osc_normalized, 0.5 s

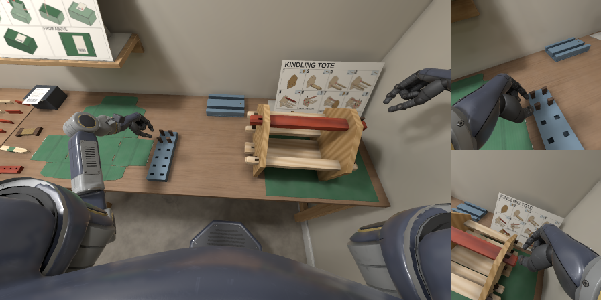R 468 -441 1199, 0 34 -94, 100 -1 0, 7, tips 15 31 125, 15 62 125, 6 44 74, -10 40 66, -21 39 59. L 493 350 964, 1 -43 -90, -100 -1 0, 7, tips 15 -31 124, 16 -63 126, 6 -43 74, -10 -40 66, -22 -39 59. Base. Head 4 60. Camera 100 4 1533, 50 3 -87, 6 -100 0

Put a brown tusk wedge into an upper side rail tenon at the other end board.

[-0.001, -0.002, 0.000, 0.000, 0.000, 0.000, 0.86, 0.000, 0.000, 0.000, 0.000, 0.000, 0.000, 0.000, 0.000, 0.000, 0.000, 0.000, 0.000, 0.000, 0.000, 0.000, 0.004, -0.029, -0.063, 0.004, -0.001, -0.001, 0.85, 0.000, 0.000, 0.000, 0.000, 0.000, 0.000, 0.000, 0.000, 0.000, 0.000, 0.000, 0.000, 0.000, 0.000, 0.000, 0.000, 0.000, 0.000, 0.000, 0.000]
